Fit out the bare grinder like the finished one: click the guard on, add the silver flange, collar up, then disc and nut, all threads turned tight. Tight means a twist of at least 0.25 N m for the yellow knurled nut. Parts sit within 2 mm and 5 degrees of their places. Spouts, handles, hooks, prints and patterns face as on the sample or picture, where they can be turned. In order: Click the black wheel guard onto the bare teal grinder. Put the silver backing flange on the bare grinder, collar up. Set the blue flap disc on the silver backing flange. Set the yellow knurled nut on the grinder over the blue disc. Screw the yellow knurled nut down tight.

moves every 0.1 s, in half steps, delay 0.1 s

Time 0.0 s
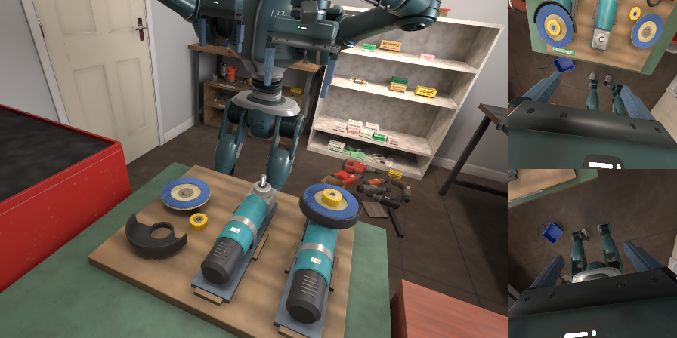C533 R482535464500600499409501542110e412492489 L526539386500600500409500542110e594495419

hold
B504500503
B514500512
B528500525
B542501537
B553501545
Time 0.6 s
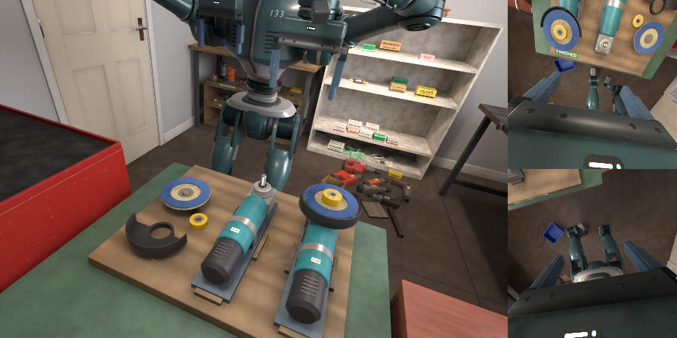C533 R482535452500600499407501536110e411492472 L531539378500600500407500536110e596495414

B560501551
B562502554
B561502554
B557502550
B548501543
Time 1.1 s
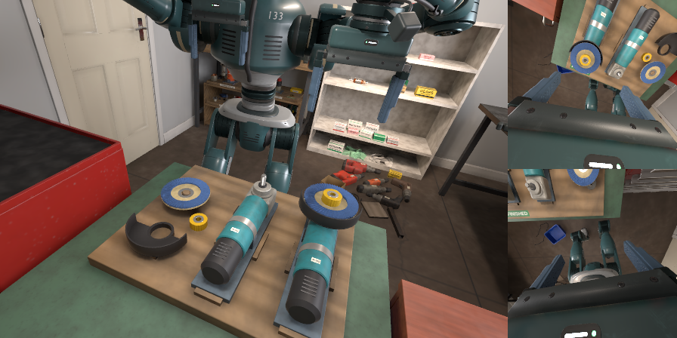C533 R486535415501600499402501518110e411492422 L547539351499600500402499517110e605495400

B537501533
B523500520
B510500508
hold
hold
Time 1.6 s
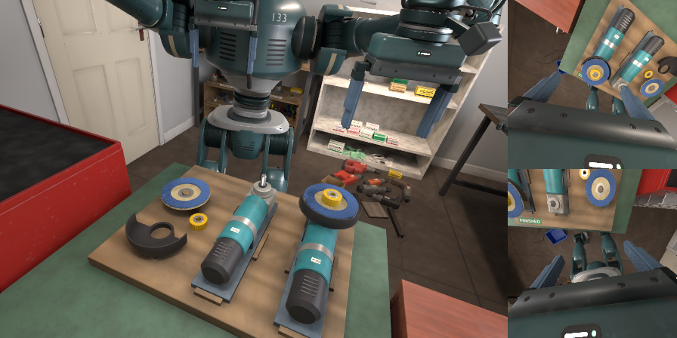C533 R488535402501600499401501511110e414492404 L554539343500600500401499511110e608495395

hold
hold
hold
hold
hold
R488508492500502500480 L488506506500502500500
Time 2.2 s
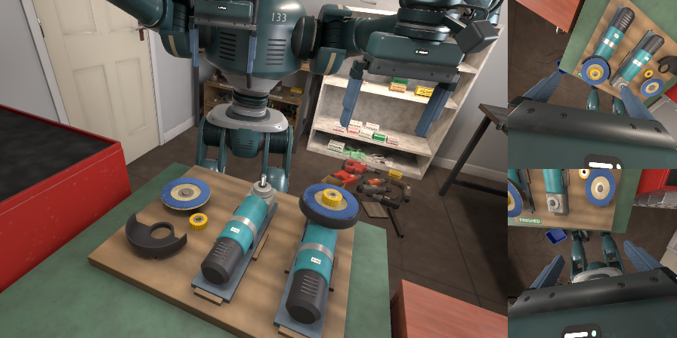C533 R488535403501600499401501511110e414492404 L554539343500600500401500511110e608495395

R470516483500504500500 L472512513
R447530471500508500500 L447522525500506500500
R429540458500510500500 L427530534500508500500
R417546452500512500500 L415538540500510500500
R415546450500512500500 L413538542500510500500e459498475
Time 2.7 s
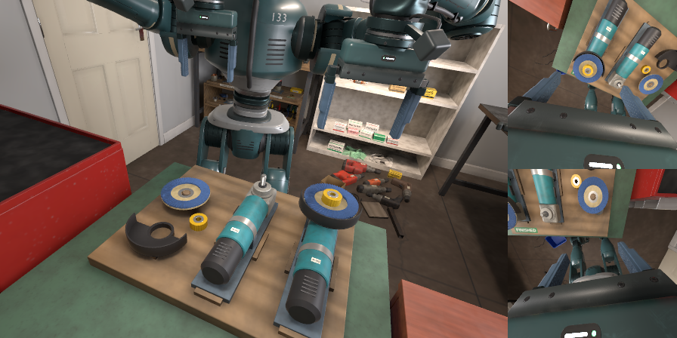C533 R476542395501600499402501517090e401501410 L542544349500600500401500515110e603496391

R415548450500512500500 L413538542500508500500e453496475
R415548450500512500500 L413538542500508500500e447500473
R415548450500512500500 L413538542500510500500e443504473
R415548450498512500500 L411536542500510500500e437504472
R417546450498512502500 L413536542500510500500e433506474
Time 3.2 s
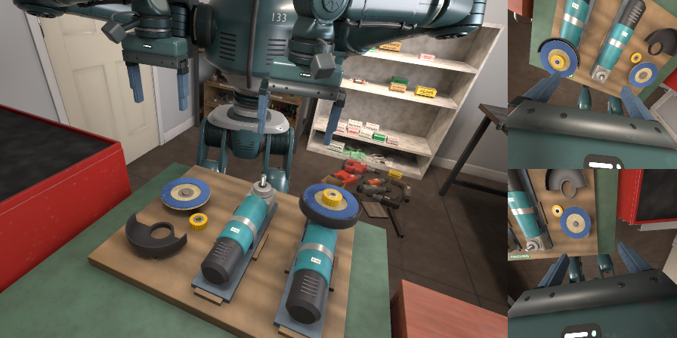C533 R453555382501600500404501528090e388511421 L519554360500600500403500524110e588496384

R417546450500514502500 L413538542500510502500e427510476
R417546450500512500500 L413538542500510502500e424510480
R421544454498512500500 L413538540500508500500
R439534464498508500500 L413538542500508500500
R461522477500506500500 L415540542500510500500
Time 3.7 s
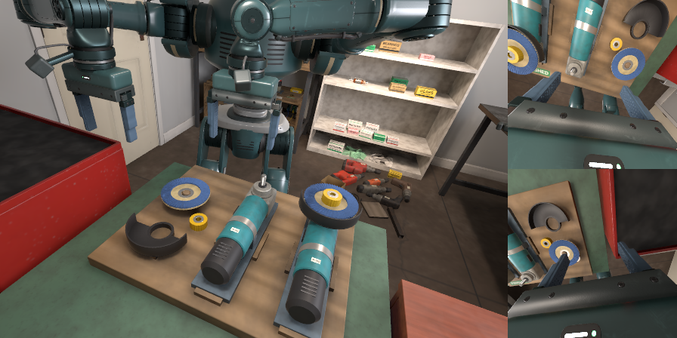C533 R431567369501600499408501539090e383517428 L495565372501600500405501532110e568499379

R482510488 L419546540500510502500
L423556536500508502500
L437564528500506500500
L453572521500504500500e444536503
L470580513500504500500e460536503
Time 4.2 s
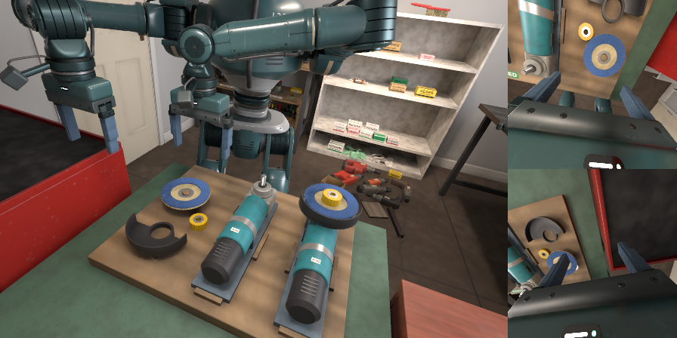C533 R428569367501600499409501540090e383518428 L476579382501600500408501539110e548508379

L482580510
L492564504
L498542500
L500522500
hold
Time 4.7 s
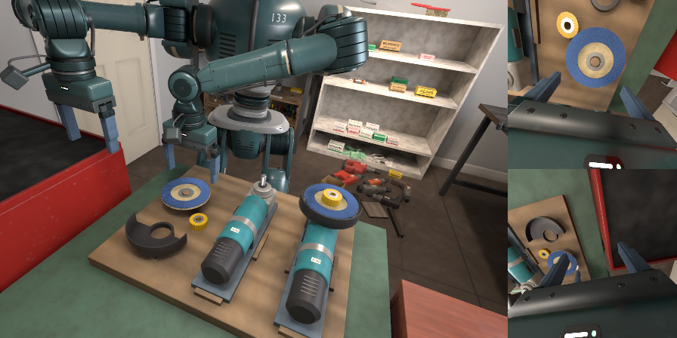C533 R428568367501600499409501540090e383518428 L473595383501600500408501540110e543515379

hold
hold
L502512500
L504526500
L504538502500500502500
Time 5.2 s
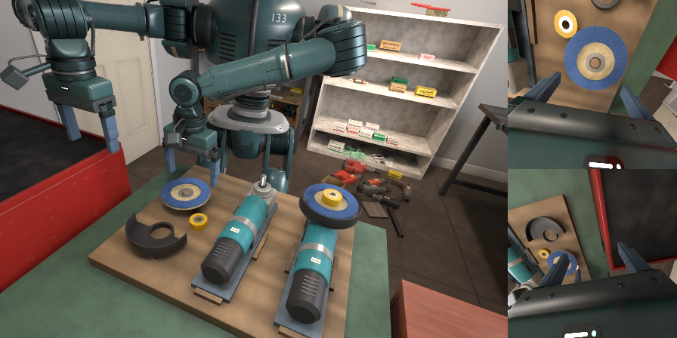C533 R428569367501600499409501540090e383518428 L473599383501600500408500540110e543517379

L502540500
L500530496
L498514492
L496506494
L498502498
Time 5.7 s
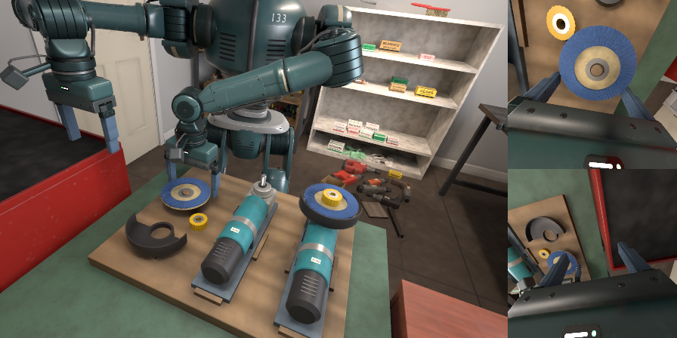C533 R428569367501600499409501540090e383518428 L473605382500600500408500540110e543521379

hold
L500498500500500500460
L500500500500500500460
L500500500500500500460
L500500500500500500490
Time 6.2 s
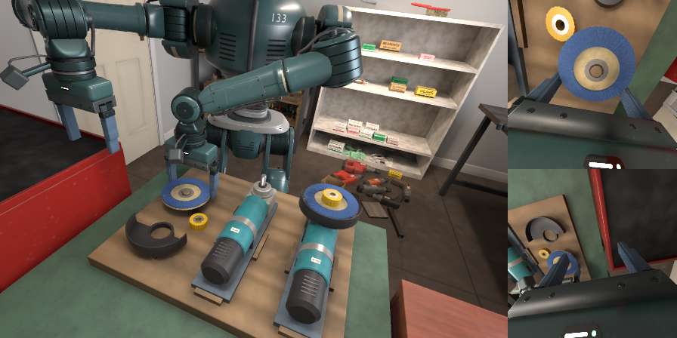C533 R428569367501600499409501540090e383518428 L473605382500600500408500540104e543521379

L500496500500500500490
L500482500500500500490
L500462500
L500432500
R502500500e502490498 L504406498
R512502494e506492490 L516394496
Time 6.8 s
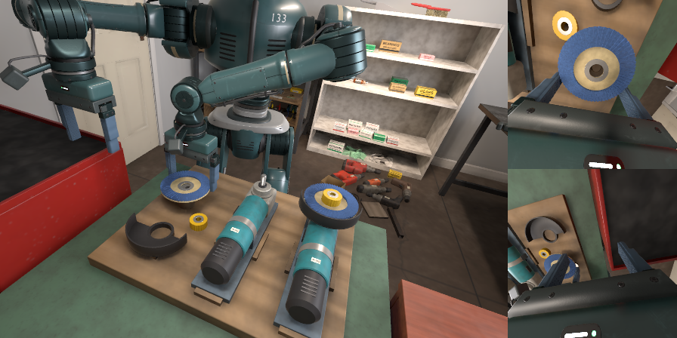C533 R428569367501600499409501540090e383517428 L473594382499600500408499540104e545513379

R528504485 L536402491
R553508469 L564422484
R573510458 L589450476
R585512452 L603476473
R585518452500502502500 L607492473
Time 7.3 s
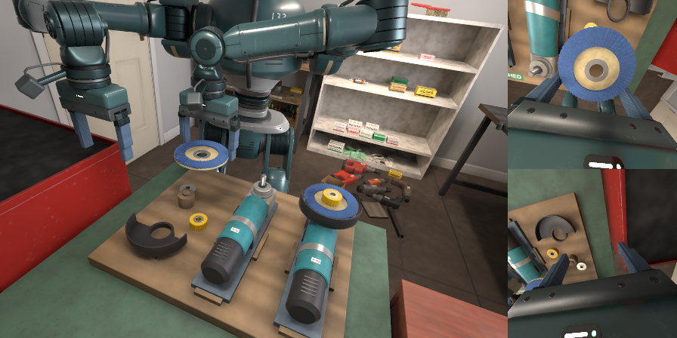C533 R440570360501600500409501540090e392517415 L488574378499600500408499540104e566503378

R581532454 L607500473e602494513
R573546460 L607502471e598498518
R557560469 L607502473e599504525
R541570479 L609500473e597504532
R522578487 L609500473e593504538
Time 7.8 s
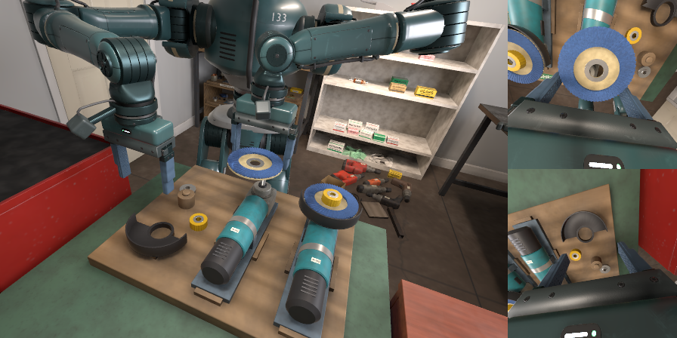C533 R459582350500600500409500541090e407523402 L517574371499600500408499540104e593503384

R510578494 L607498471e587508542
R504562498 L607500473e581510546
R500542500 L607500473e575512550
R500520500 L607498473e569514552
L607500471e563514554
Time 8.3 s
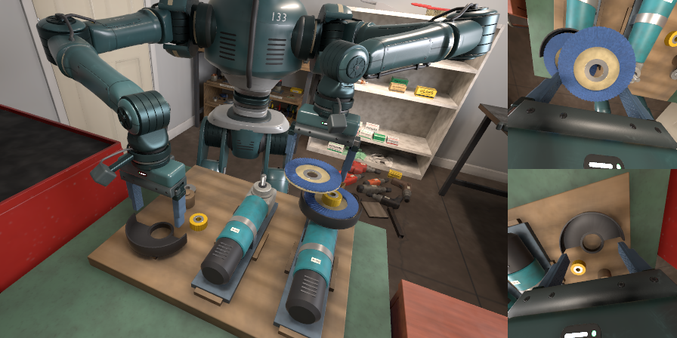C533 R461598348500600500409500541090e409530401 L546574363499600500408499540104e615506397

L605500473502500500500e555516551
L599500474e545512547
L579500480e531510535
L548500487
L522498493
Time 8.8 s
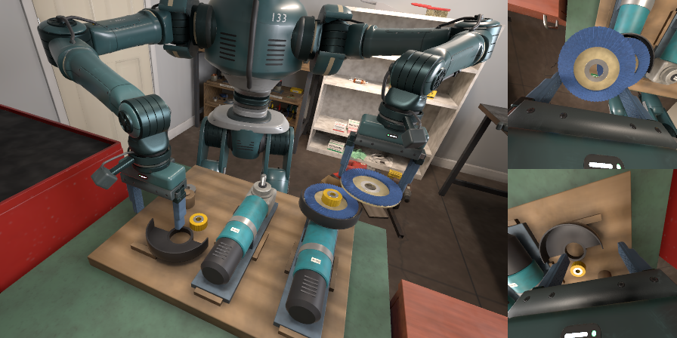C533 R462598348500600499409500541090e409530401 L570574356499600501408499540104e625510408

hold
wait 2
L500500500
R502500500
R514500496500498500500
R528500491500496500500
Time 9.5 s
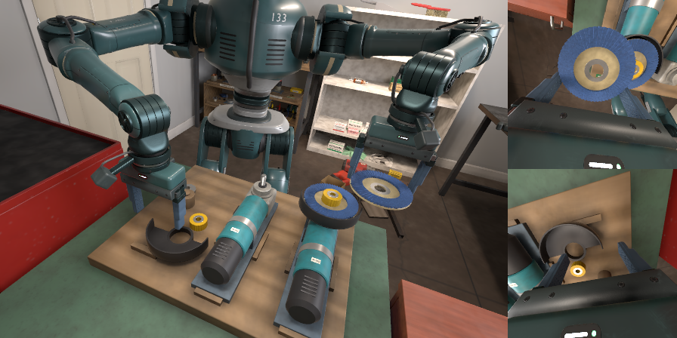C533 R462598348500600499409500541090e410530400 L572574355500600501408499540104e626510408

R546500487500494500500
R552506485500492500500
R538524491
R516542496
R502542500
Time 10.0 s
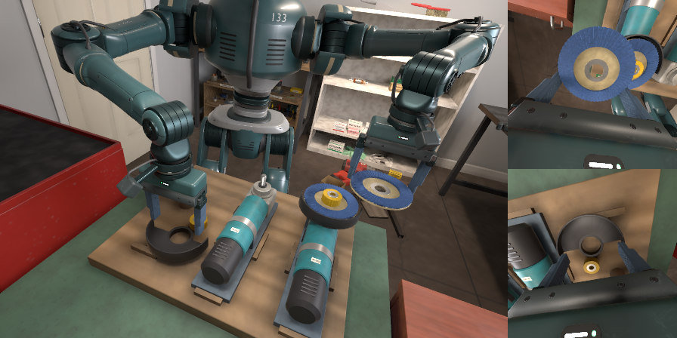C533 R472601345500600500407500537090e419533396 L572574355499600501408499540104e626510408

R500530500
R500520500
R500510500498500500516
R498504500
hold
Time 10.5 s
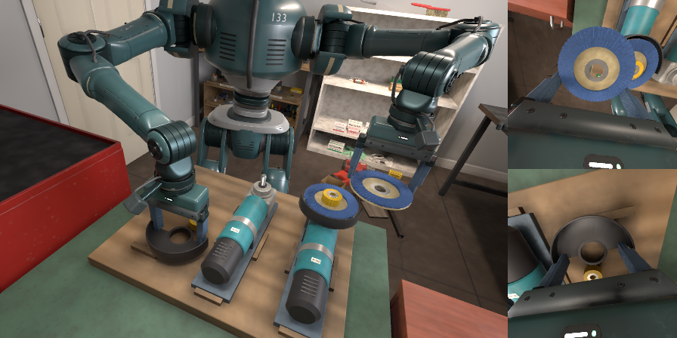C533 R472607345500600499407500536098e419535396 L572574356499600501408499540104e626510408

hold
hold
hold
R498488500
R498468500
R500434498
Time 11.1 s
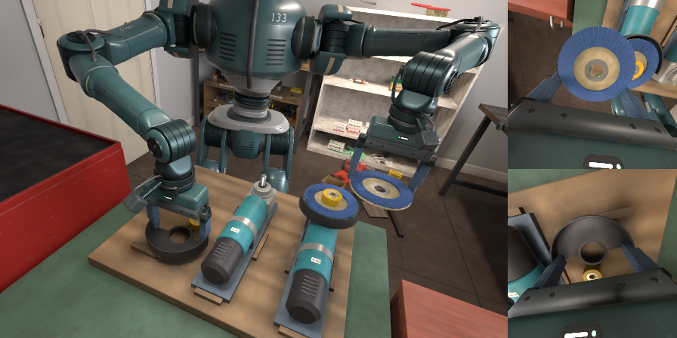C533 R472605345500600499407500537104e419534396 L572574355499600501408499540104e626510408

R504410500
R512398506
R524402515e500444496
R547420527e512454492
R569444542502502500500
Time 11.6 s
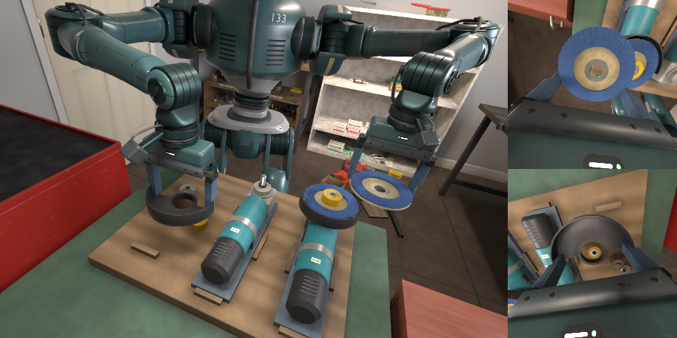C533 R477581348500600499407501537103e418522395 L572574355500600501408499540104e626510408

R585468550
R587488552500502500500
R591496554500502500500
R591498554500504500500
R591498554
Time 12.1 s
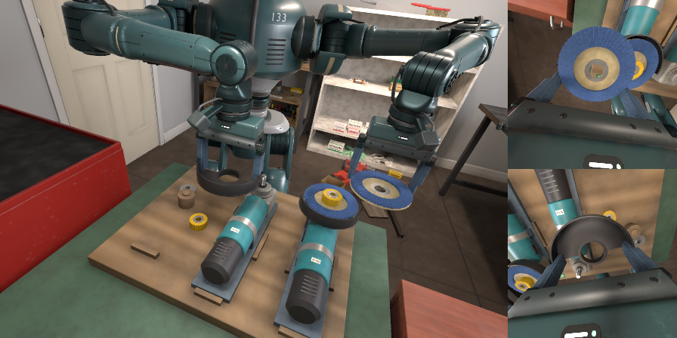C533 R501577362500600499408500539103e431520391 L572574355500600501408499540104e626510408

R583498548500502500500
R563498538
R539500525
R518500512
R506500504
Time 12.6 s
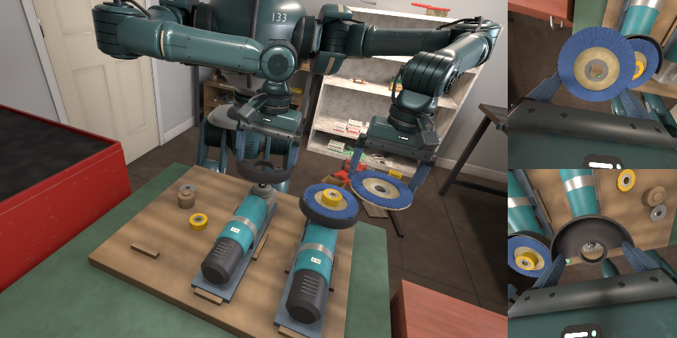C533 R515577371500600499408500540104e442519389 L572574355499600501408499540104e626510408

hold
hold
R500514500
R500530500
R500544500500498500500
R500548500
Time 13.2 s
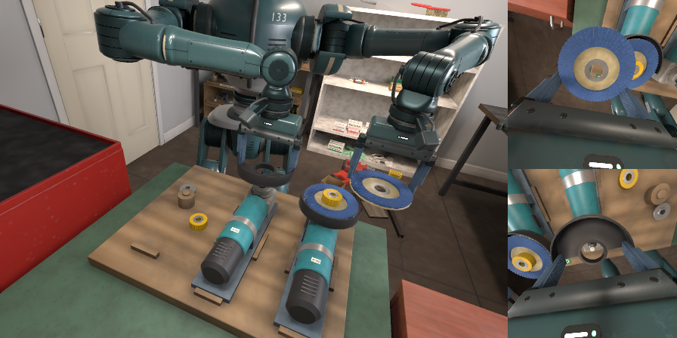C533 R515581371500600499408500540104e443523389 L572574355499600501408499540104e626510408

R500544500
R500536500
R500532500
R500532500
R500534500
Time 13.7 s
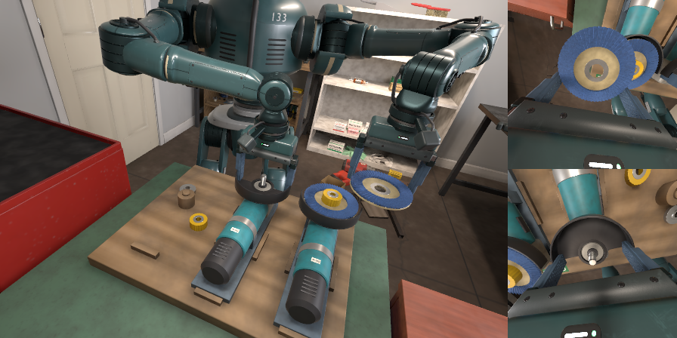C533 R515590371500600499408500539103e443527389 L572574356499600501408499540104e626510408

R500544500500500500500
R500546500
L500502496500500500500
hold
hold
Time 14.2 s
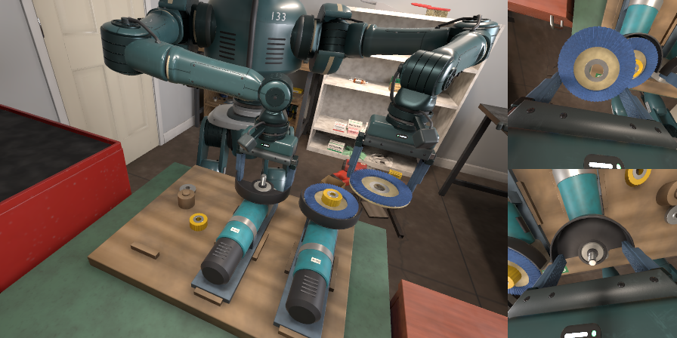C533 R515591371500600498408500539103e443527389 L571574356500600500408500540104e626510408

R500532500
R500520500
R500506500
R500496498
R500494498
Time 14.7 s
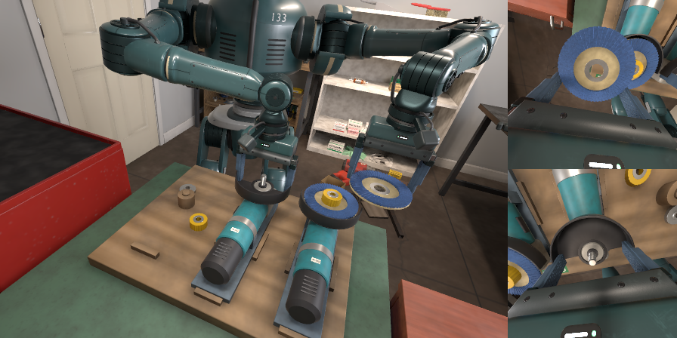C533 R515591371500600499408500539103e443527389 L572574356500600500408499540104e626510408

hold
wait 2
R500494498500500500490
R500494498500500500490
R500494498500500500490
hold
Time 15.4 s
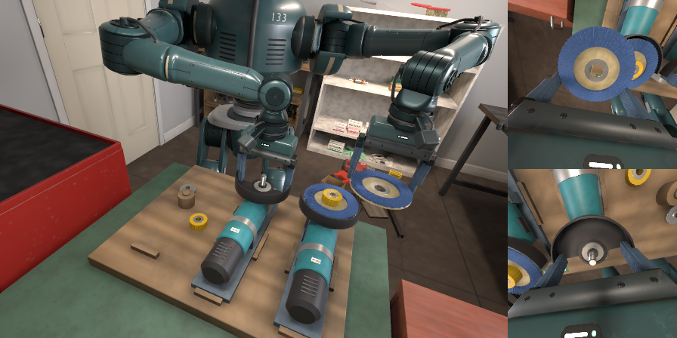C533 R515590370500600499408501539094e443526389 L572574356500600500408499540104e626510408

R500498502
R500486502
R498470502
R482450506
R460440513500500500463
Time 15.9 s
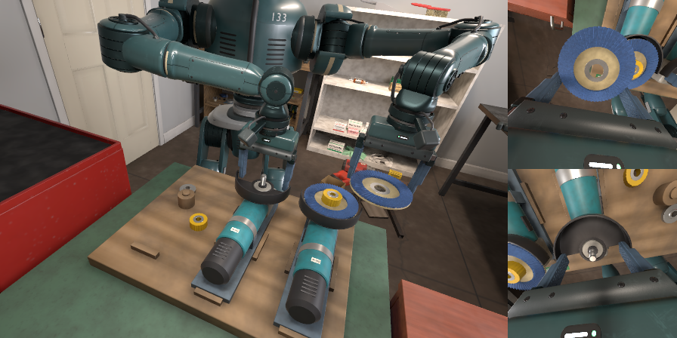C533 R515585371500600499408500539093e441523389 L572574356500600500408499540104e626510408

R433460524
R411488532
R401504534
R401506534
R401506536
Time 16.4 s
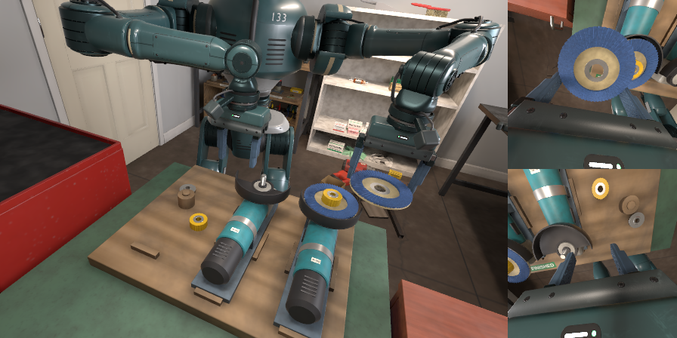C533 R497579377500600499408501539060e424520393 L572574356500600500408499540104e626510408

R401510536
R409524532
R421542528e433514550
R449562521e461522533
R474572511
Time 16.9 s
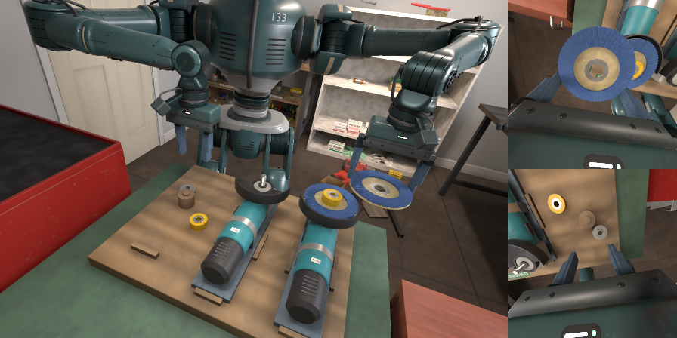C533 R471585386500600499408501539056e399524408 L572574356500600500408499540104e626509408

R490564504
R498544500
R500522500
hold
hold
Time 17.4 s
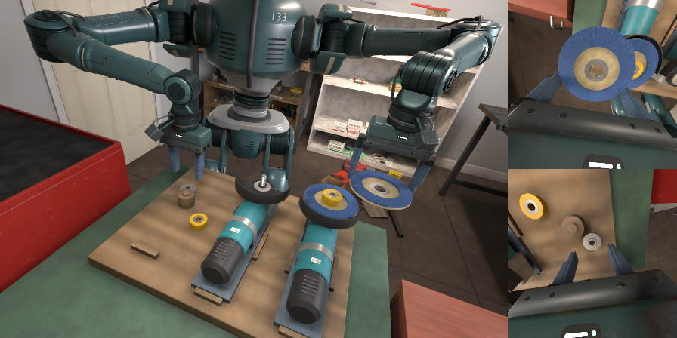C533 R469598387500600499408500539056e398529409 L572574356500600500408499540104e626509408

hold
R500514498
R500528498
R500542500
R500550498
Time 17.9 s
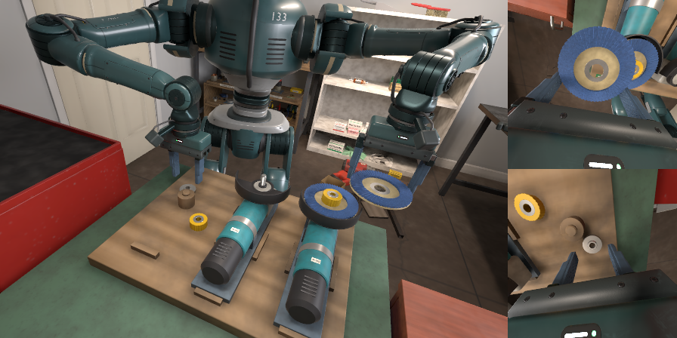C533 R469602387500600499408500539056e399530409 L572574356500600500408499540104e626509408

R500542498
R500530500
R500518500
R500510500
hold
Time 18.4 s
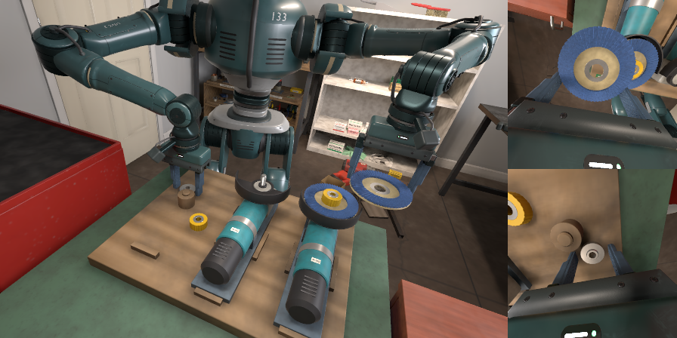C533 R469610386500600499408500539056e400535409 L572574356500600500408499540104e626509408

hold
R500500500500500500460
R500500500500500500460
R500500500500500500460
R500500500500500500460
